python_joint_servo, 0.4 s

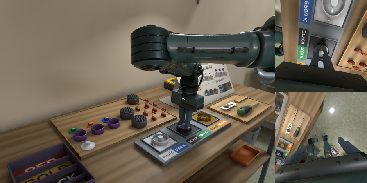R joints 117 36 -92 105 -65 97 -109, 399 -119 312, 0 0 -100, 0 -100 0, 110. L joints 79 106 -106 136 -107 69 -13, 229 400 43, 0 0 -100, 71 71 0, 14. Torso joints 398. Base. Camera -494 521 447, 93 7 -37, 8 -100 1
right.servo_j([2.043, 0.623, -1.603, 1.838, -1.135, 1.701, -1.904])
right.gripper.move(0.110)
left.servo_j([1.376, 1.857, -1.844, 2.369, -1.873, 1.211, -0.226])
left.gripper.move(0.014)
torso.move(0.398)
base.move(0.000, 0.000, 0.000)

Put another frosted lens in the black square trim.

left.servo_j([1.375, 1.856, -1.846, 2.368, -1.876, 1.208, -0.224])
left.gripper.move(0.029)
